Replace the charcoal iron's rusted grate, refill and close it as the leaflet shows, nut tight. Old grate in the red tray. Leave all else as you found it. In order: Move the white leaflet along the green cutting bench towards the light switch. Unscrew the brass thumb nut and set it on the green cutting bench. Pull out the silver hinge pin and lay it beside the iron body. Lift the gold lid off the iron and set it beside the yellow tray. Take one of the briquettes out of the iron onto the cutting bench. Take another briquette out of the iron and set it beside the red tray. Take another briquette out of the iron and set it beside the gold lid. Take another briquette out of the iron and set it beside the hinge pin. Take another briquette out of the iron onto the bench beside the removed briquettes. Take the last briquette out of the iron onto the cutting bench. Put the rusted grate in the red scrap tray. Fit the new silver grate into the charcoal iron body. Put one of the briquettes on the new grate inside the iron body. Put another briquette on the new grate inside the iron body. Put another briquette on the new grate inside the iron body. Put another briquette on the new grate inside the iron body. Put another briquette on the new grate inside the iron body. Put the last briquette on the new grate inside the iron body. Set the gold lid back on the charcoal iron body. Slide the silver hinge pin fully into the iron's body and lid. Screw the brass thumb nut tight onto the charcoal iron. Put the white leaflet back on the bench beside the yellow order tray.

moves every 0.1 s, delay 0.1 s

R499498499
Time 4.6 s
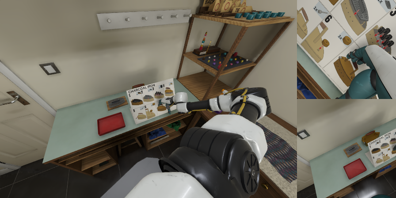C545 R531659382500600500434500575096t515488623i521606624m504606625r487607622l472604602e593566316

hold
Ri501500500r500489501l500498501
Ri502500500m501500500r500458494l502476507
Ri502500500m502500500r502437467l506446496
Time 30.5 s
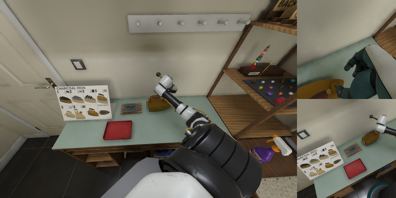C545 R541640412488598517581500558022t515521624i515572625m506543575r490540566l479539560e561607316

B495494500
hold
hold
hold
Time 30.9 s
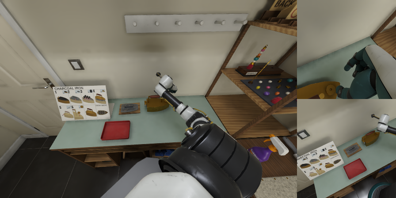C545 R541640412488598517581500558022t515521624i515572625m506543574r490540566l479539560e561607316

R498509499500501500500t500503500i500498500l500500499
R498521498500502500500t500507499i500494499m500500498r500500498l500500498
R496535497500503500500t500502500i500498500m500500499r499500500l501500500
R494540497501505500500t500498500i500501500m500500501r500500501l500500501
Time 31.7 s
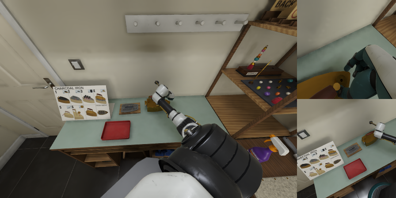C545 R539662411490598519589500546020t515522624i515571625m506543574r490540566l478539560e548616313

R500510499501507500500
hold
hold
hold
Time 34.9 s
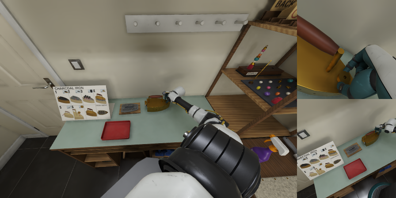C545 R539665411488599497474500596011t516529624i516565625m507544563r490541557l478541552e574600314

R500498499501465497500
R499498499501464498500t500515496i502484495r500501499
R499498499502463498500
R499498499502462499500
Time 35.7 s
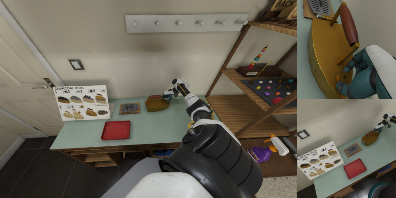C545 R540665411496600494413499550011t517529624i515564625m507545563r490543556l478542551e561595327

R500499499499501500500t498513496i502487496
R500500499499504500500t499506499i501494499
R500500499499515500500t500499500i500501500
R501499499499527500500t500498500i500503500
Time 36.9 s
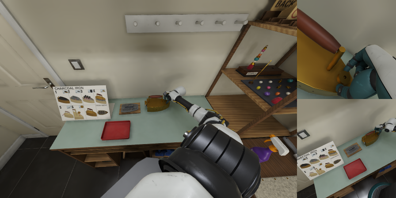C545 R539665411486599498488500599018t516524624i515569625m507544568r490540560l478540554e574603311

R500499498500545503500r500501504l501499503
R499498498501550503500r500500504
R498498498501553503500r500500502l500499503
R498498498502555503500m499500501r500500502
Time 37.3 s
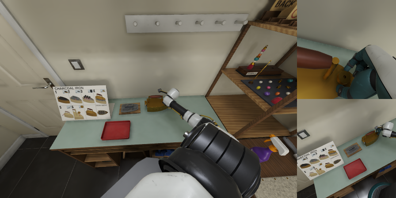C545 R540665411484598508546500589019t515523624i515570625m507544573r490540565l479539558e563612309

R498498498502557502500
R498498498502546501500l500501501
R497498498501526500500
hold
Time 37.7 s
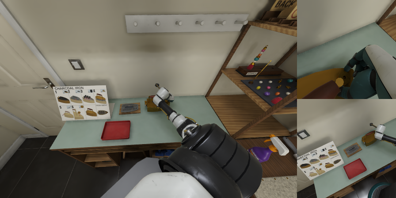C545 R540665411490597520590500543019t515523624i515570625m506543574r490540566l478539559e546616313

hold
hold
Rt500505500i500496500
hold
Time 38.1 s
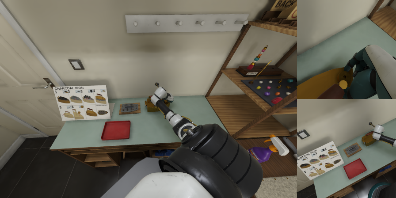C545 R540665411491597521592500540019t515523624i515570625m506543574r490540566l478539560e545616313

Ri500496500
Rt500503500i500496500
Rt500510497i501489497m500500499r500500499l501500499
Rt501522493i503478493m500500497r500500497l501500497
R500499499500497500500t502526490i504474490
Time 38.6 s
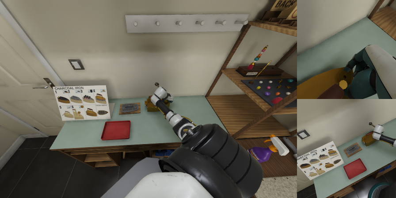C545 R540665411491597520592500540010t516529624i515566625m506543573r490540565l479539558e545616313

R501498499499483499500t502524491i504477491m500500497r500500497l501500497
R503498499498466499500t502523492m500500497r500500497l501500498
R503498500498455498500t502521493i504478493m500500497r500500497l500500498
R503498500498451498500t502520493i503480493m500500497r500500497l500500498
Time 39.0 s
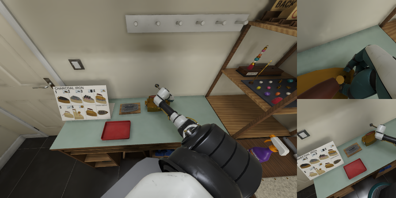C545 R540665411486598514572500569010t516529624i516565625m506544569r490540561l479539555e557615310

R502498500499451497500t501519494i502482494m500500497r500500497l500500498
R501498501499451497500t501517495i502484495m500500497l500501498
R500498501499453497500t499516495i502485495m500500497r500501497l500501498
R500498500500456497500t499514496i502487496m500500497
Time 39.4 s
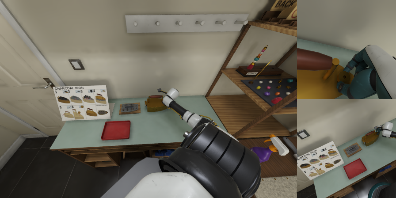C545 R540665411485599503518500598010t517529624i515565625m506544565r490540558l479540553e571607310

R500498500501459497500m500501498l500501499
R500498500501463497500t499513496r499501499l500501499
R500498500500464498500t499514496m500501499
R500498500501465498500t499515496i502485496r500502499
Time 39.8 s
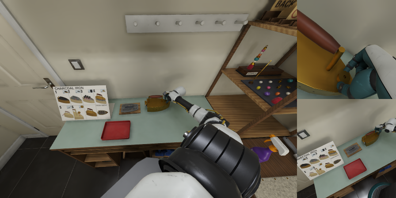C545 R540665411489599496468500595011t517529624i515565625m506545563r490542556l478541551e575600314

R500498499501464498500
R500499499502464498500
R500498499502463498500t499514496
R500498499502462498500t498513496i502486496
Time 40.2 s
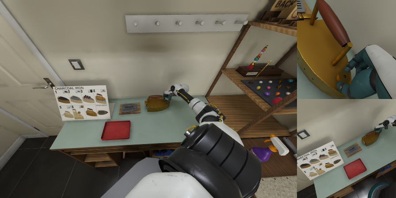C545 R540665411494600494429500570011t517530624i515566625m506545562r490543556l478541551e569597321

R499498499502470499500t498512496
Rt498511497
hold
R500498498500499499500t498513496
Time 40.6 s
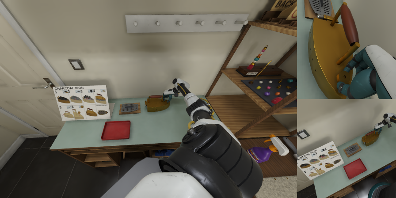C545 R540665411496600494413499550011t517529624i515565625m506545562r490543556l478541551e561595327

hold
hold
R500499499500501500500t499509498i502491498
R500500499500504500500t500502500i501498500
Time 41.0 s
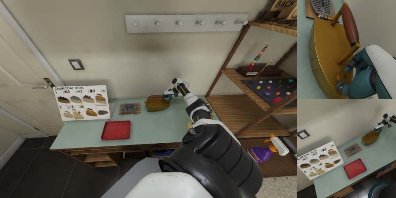C545 R540665411496600494413500549011t516529624i515566625m506545562r490543556l478541551e561595328

R501500500499516500500t500498500i500502500
R501500499498528501500t500497500i499504500
R501499498498536502500t500497500
R499498497499537502500
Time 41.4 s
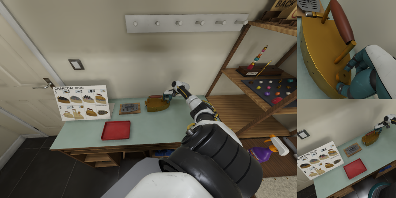C545 R540666411494600493431500573016t516526624i515569625m506545562r490543556l478541551e569597321

R499497497499536502500t499498500m500499505r500498504l500500503
R498497497499535503500t499498500m500499506r500499504l500499503
R499498498499536503500m500501507r500498507l501498506
R499499499500536503500m500498504
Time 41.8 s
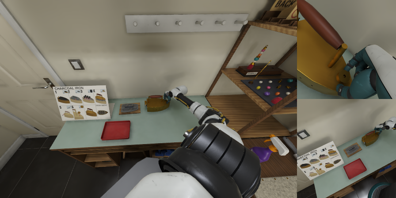C545 R540665411488599496471500596018t516524624i515570625m506544568r490541560l478540555e575600313

R500499499500538503500m500498504r499500503l500500503
R500498498500541503500m500499504r500500502l500500502
R500498498500546503500m500500502r500500502l500500502
R499498498501550503500m500501502
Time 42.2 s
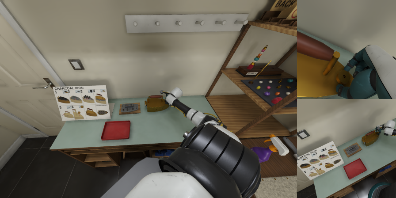C545 R540665411484599503523500597018t516524624i515570625m506542573r490541565l478539559e570607309

R498498498502554503500
R498498497503555503500r500500501
R498498497503556502500m500501501
R498499498502544501500
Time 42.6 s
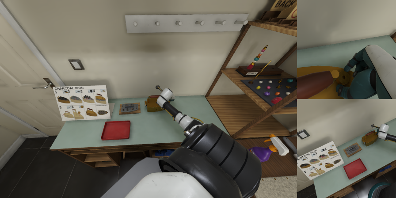C545 R540665411487598518581500559018t516524624i515570625m506543574r490541566l479539559e553616310

R498498499501524500500
R499499499500508500500
hold
hold
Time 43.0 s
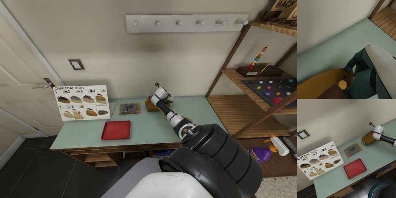C545 R540665411491597521592500540018t516524624i515570625m506543574r490541566l479539559e546616313

Rt499505500i500495500
hold
Ri501495500
R500498499t501505499i501494499
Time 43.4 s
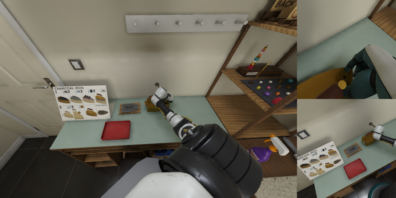C545 R540665411491597521592500540014t515527625i515567626m506543574r490541566l479539559e546616313

Rt502515495i503484495m500500497r500500497l500500498
Rt502523492i503477491l501500497
R500498499500496500500t502521493i503480493m500500497r500500497
R500497500499481499500t502522493i503480493m500500497r500500497l501501498
R501497500498465499500m500500497r500500497l500500498
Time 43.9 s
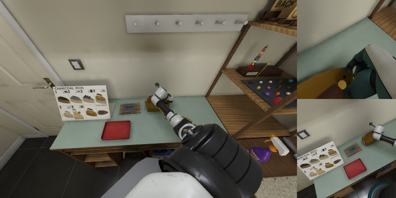C545 R540665411490597520590500543011t515528624i515565625m507544571r490541563l479540557e548616312

R501497500497454498500m500500497r500500497l500500498
R501498500498452498500t502521494i503481494m500500497r500500497l500500498
R500498501498452497500t502520494i503482494m500500497l500501498
R500498500499452497500t501519494m500500497r500501497l500501498
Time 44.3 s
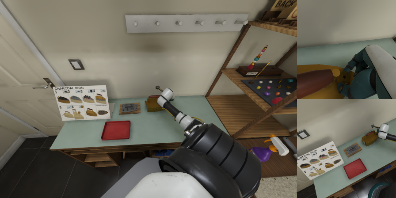C545 R540665411484598509552500585011t515528624i515565625m507544567r490540559l479540554e565611309

R500498500499454497500t501517495i503483495m500500497l500501498
R499498500500456498500t501516495i503484495l500501498
R499498500500460498500t501515496m500501498r499501499
R499498500501463498500i502485495
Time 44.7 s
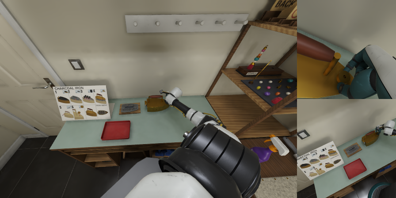C545 R540665411486599499496500600011t515528624i516565625m507544564r490541557l478541551e574603311

R499498500501465498500r499501499
R499499499501464498500
R499498499501464498500
R499499499501464498500t501517495i503483495r500501500
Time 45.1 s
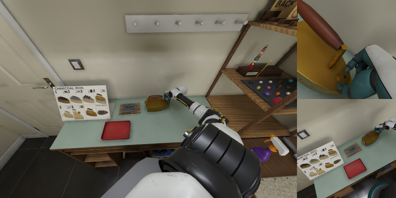C545 R540665411490599495451500587012t516528624i515565625m507545563r490542556l478542551e572598318

R499499499502463498500
R499499499502463498500
R498498498502472499500
hold
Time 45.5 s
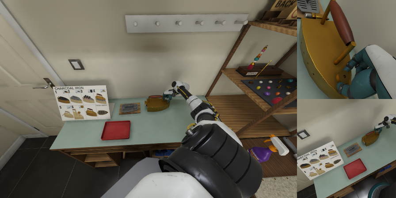C545 R540665412496600494417500556012t516528624i516565625m507545563r490543556l478542551e561595327

R499498497500495500500
hold
hold
hold
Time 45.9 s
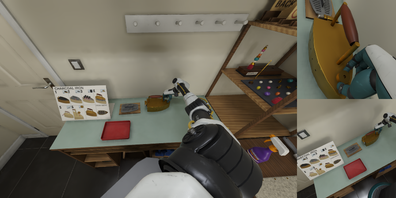C545 R540665411496600494413499549012t516528624i516565625m507545563r490543556l478542551e560595328

hold
hold
R499499497
R498499496
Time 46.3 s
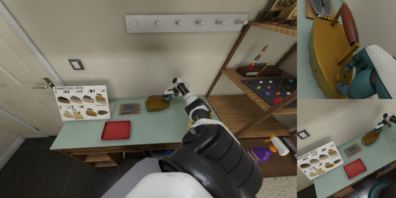C545 R540665411496600494413499549012t516528624i516565625m507545563r490543556l478542551e560595328

hold
hold
hold
R499498498500501499500t501509498i501490498
